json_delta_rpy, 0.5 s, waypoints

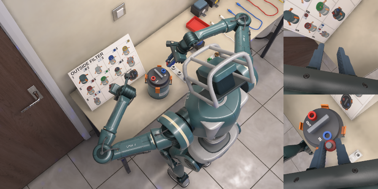R 394 -81 245, 23 46 -86, 89 -46 -1, 22. L 433 263 262, 54 5 -84, -76 -41 -51, 30. Base. Camera -220 553 1655, 36 -25 -90, -65 -76 -5

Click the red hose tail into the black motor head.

{"right": {"position": {"x": 0.1, "y": 70.0, "z": 1.6}, "rotation": {"roll": 1.8, "pitch": -0.9, "yaw": 12.4}, "grip": 0.00}, "left": {"position": {"x": 0.4, "y": 0.3, "z": 0.6}, "rotation": {"roll": -0.1, "pitch": 0.0, "yaw": 0.0}}, "base": {"forward": 0.0, "left": -0.1, "turn_left": 0.0}}
